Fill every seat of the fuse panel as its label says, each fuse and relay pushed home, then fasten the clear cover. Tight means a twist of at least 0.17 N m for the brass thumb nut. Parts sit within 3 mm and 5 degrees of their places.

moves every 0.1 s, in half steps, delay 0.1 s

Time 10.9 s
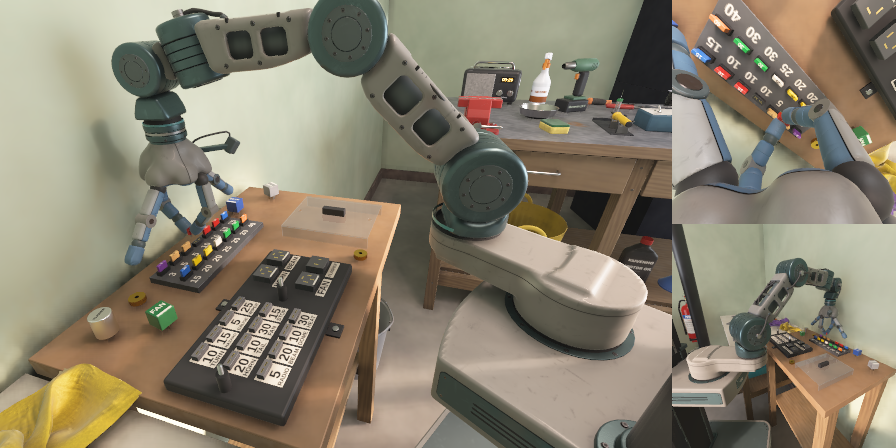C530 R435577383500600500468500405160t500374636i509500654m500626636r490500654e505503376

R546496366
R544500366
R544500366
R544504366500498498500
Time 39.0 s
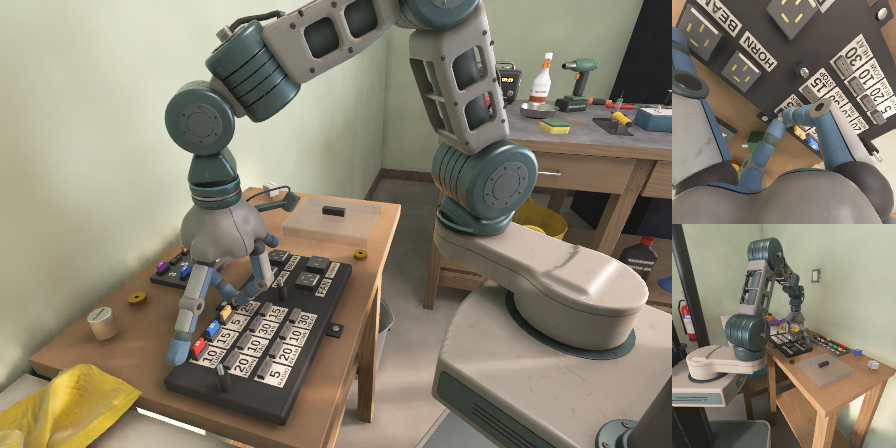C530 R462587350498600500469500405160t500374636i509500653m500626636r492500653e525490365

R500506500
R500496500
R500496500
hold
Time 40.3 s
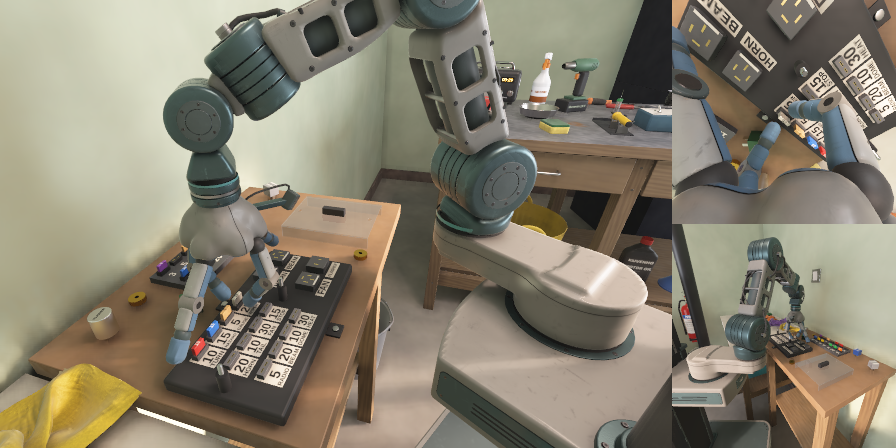C530 R462586350499600500469500405160t500374636i521500656m500626636r480500656e526490365

Ri499500501
hold
hold
R500488502
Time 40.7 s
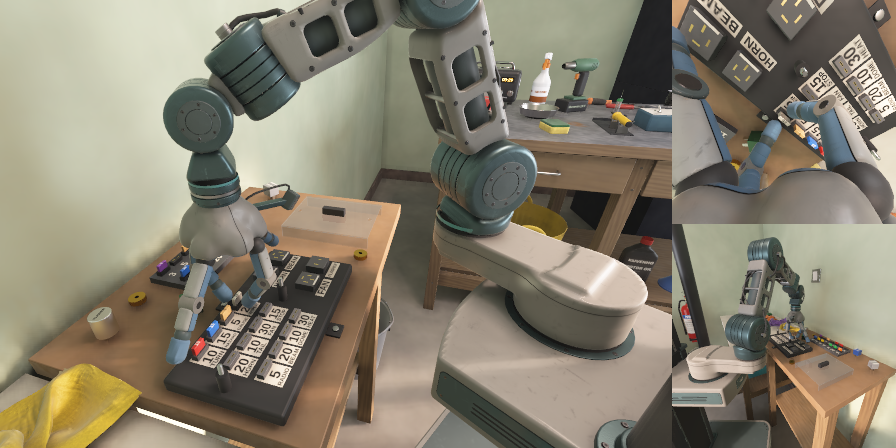C530 R462586350499600500469500405160t500374636i519500657m500626636r482500658e526490365

R498474504
R488454514
R473442529
R449452559500500498500
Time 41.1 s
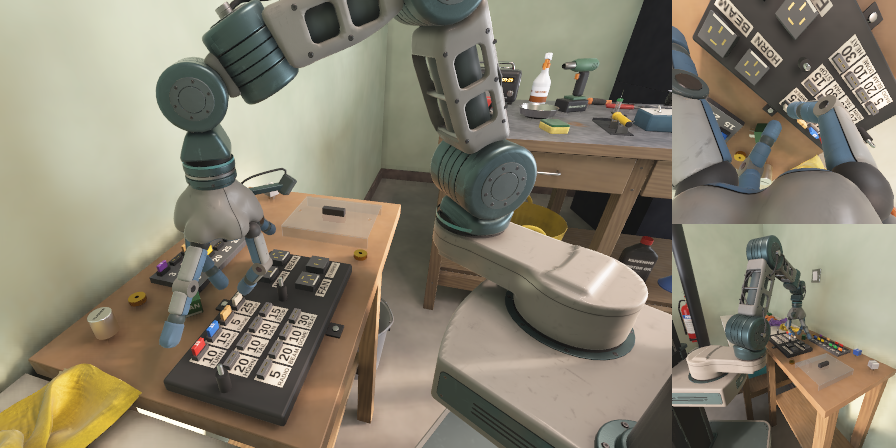C530 R460579352498600500469500405160t500374636i518500657m500626636r482500658e527489365

R427470583
R415494597
R417510597500502498500
R435530576
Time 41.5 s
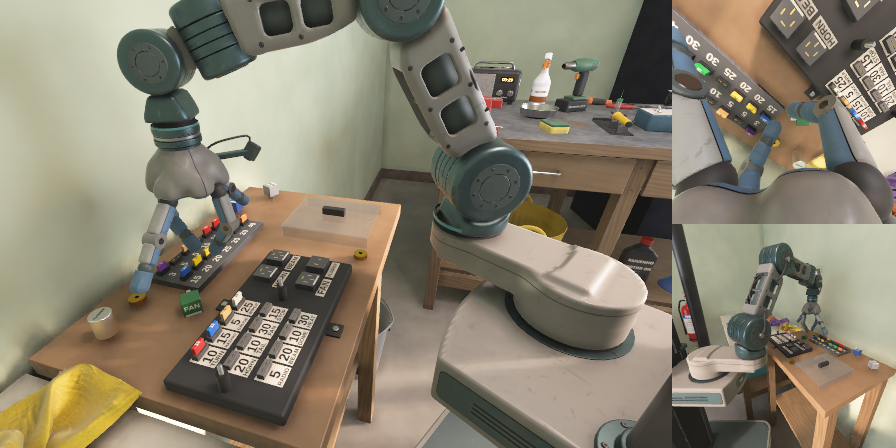C530 R445574369500600500469500405160t500374636i518500657m500626636r482500658e518493369

R456544550
R479540523e479526513
R493526507
R500512502
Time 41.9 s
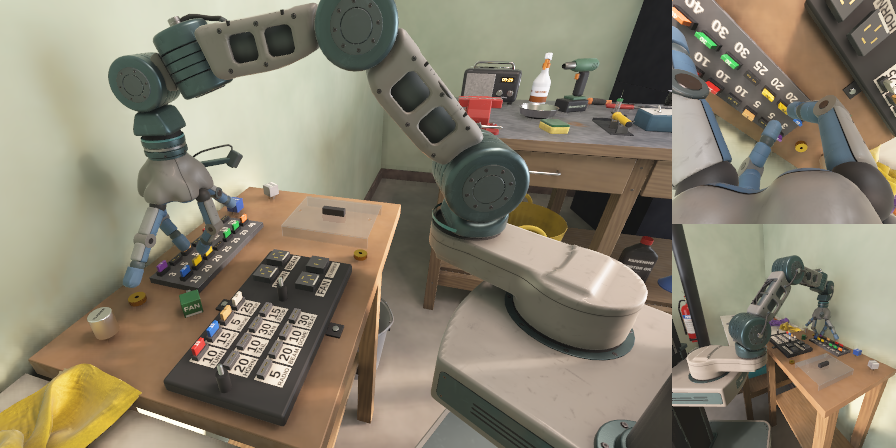C530 R437582378501600500468500405160t500374636i518500657m500626636r482500658e507501373

hold
hold
R500500500
hold
R500504498
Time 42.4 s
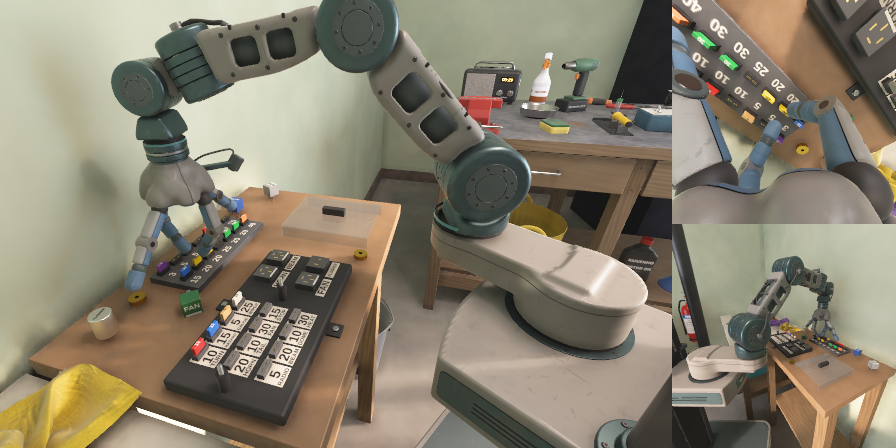C530 R437583378500600500468500405160t500374636i518500657m500626636r482500658e507501374

R500512500
R502518500
R500520500
R500518500
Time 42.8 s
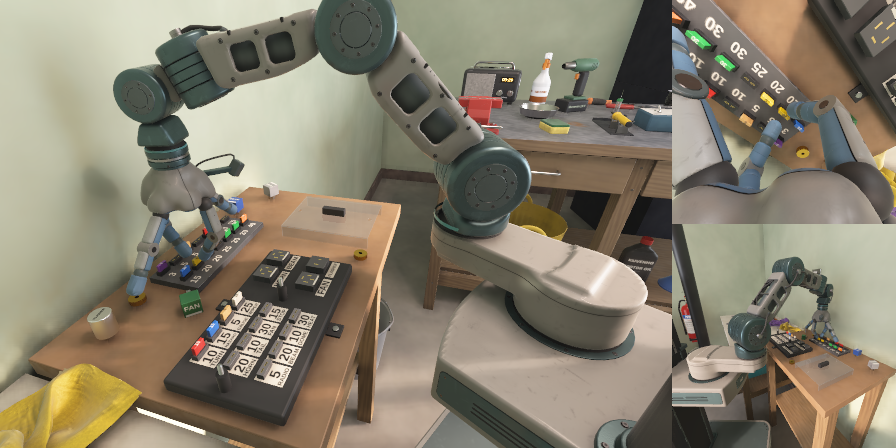C530 R437585378500600500468500405160t500374636i518500657m500626636r482500658e507502374

R500516500
hold
R500502500
hold
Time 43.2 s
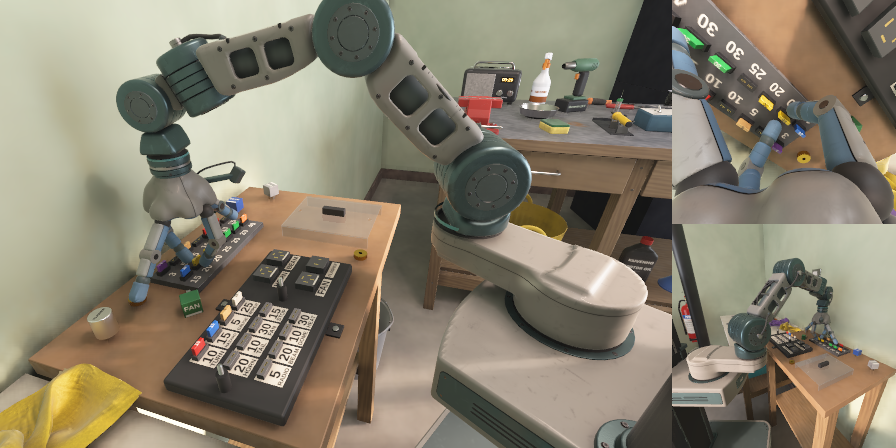C530 R437588378500600500468500405160t500374636i518500657m500626636r482500658e506502374

hold
Ri484500493r517500492
Ri482500491r518500491
Ri482500490r518500490
Ri483500489r517500489
hold
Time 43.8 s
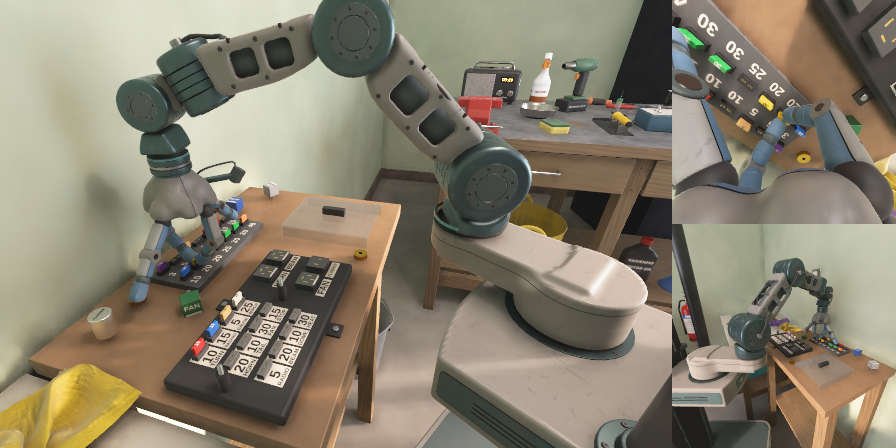C530 R437588378500600500468500405160t500374636i510500654m500626636r491500654e506502374

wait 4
R500490500
R502476498
R510458483
R520450463
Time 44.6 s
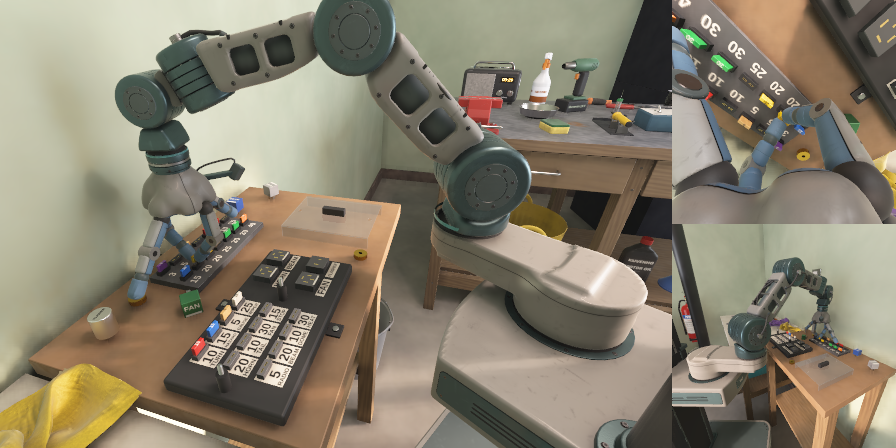C530 R437586378500600500468500405160t500374636i510500654m500626636r491500654e507502374

R534456433
R546470410500498500500
R554484395500496500500
R556494393500496498500
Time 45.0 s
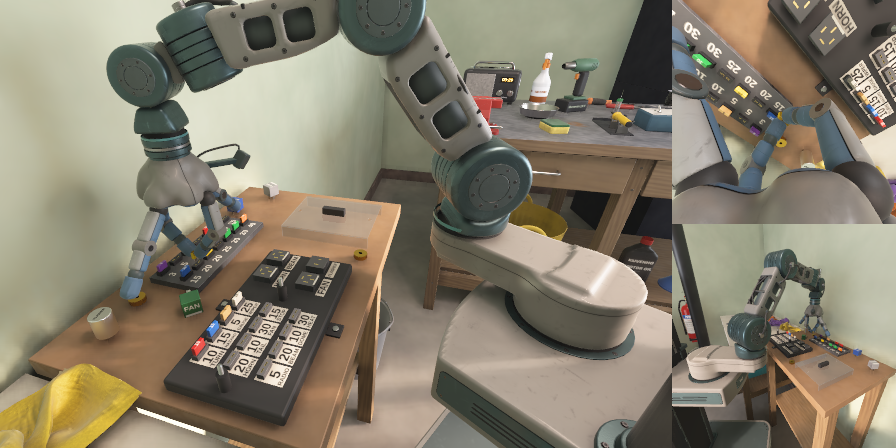C530 R444577365500600500469500405160t500374636i510500654m500626636r491500654e514495369

R556500393500496498500
R556502393
R556504393500496498500
R554510397
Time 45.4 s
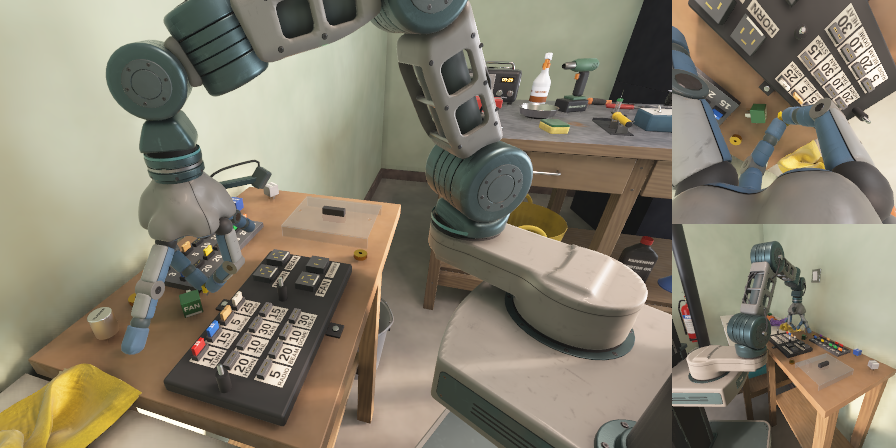C530 R455576343500600501471501404160t500374636i510500654m500626636r491500654e522490361

R543520418
R532528444498498500500
R515528470
R505522489
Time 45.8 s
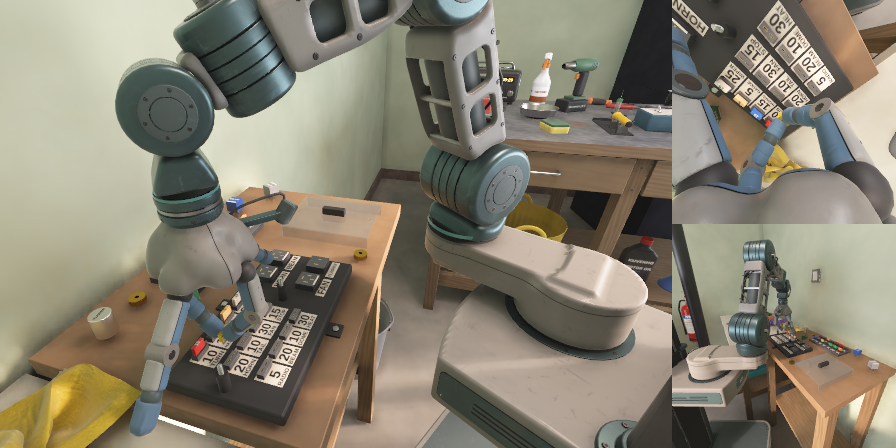C530 R465580325500600501472501404160t500374636i510500654m500626636r491500654e525489355

R500512500
hold
hold
hold
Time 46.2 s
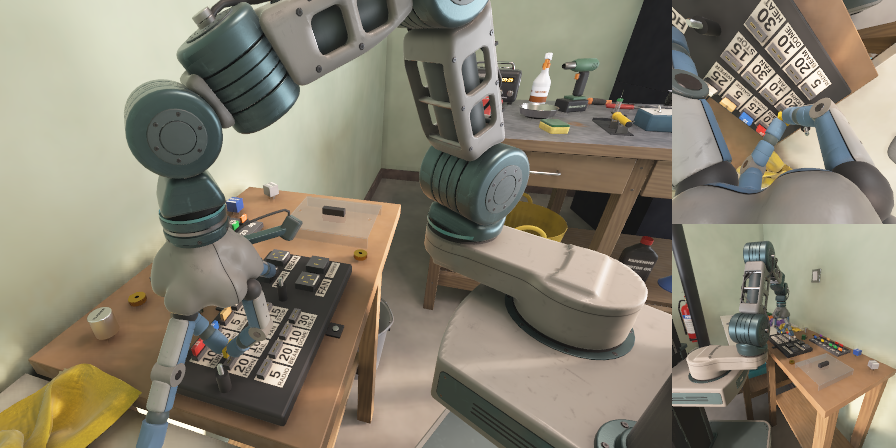C530 R465583324500600500473500404160t500374636i510500654m500626636r491500654e524489354

R500502500500500502500
R500504500500500504500
R500508500
R500512500
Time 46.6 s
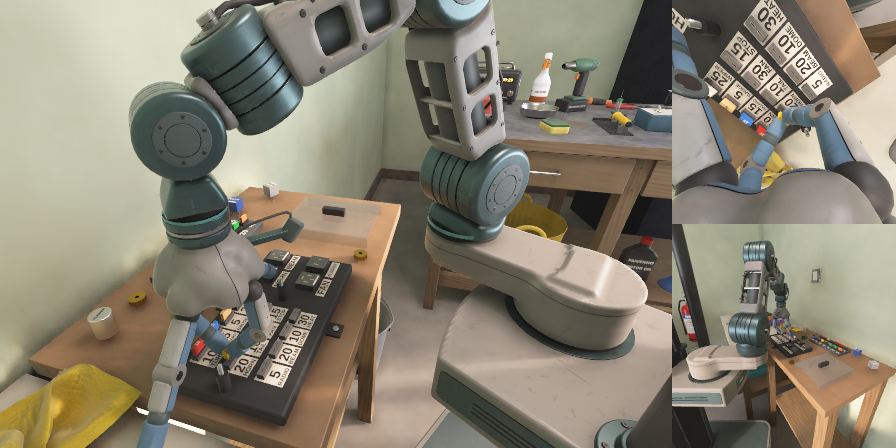C530 R465584324498600500473500404160t500374636i510500654m500626636r491500654e524489354

R500516500
R500520500
R502524502
R502528502
